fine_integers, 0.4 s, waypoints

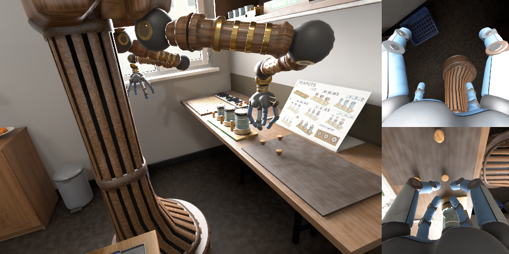R 587 -249 121, 0 0 -100, -44 90 0, 41, tips 0 -31 179, 30 0 179, 0 30 179, -30 0 179. L 267 687 210, 0 0 -100, 100 7 0, 195, tips 0 110 179, 110 0 179, 0 -110 179, -110 0 179. Base. Camera -200 -908 570, 45 80 -39, 84 -52 -12
58688,-24872,12101,7132,-30557,-22,4103,0,-3050,17913,3042,6,17861,-12,3012,17852,-2998,-19,17857,26706,68668,20950,-21356,-23017,-45,19540,0,10971,17885,10982,1,17879,-2,-10979,17881,-10983,0,17879,0,0,0

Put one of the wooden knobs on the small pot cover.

58493,-25737,5126,10392,-29678,-16,4135,0,-3046,17918,3083,6,17877,-12,3055,17869,-3039,-19,17873,26711,68672,20939,-21358,-23017,-33,19540,0,10971,17885,10982,0,17879,-1,-10982,17880,-10983,0,17879,1,6,1
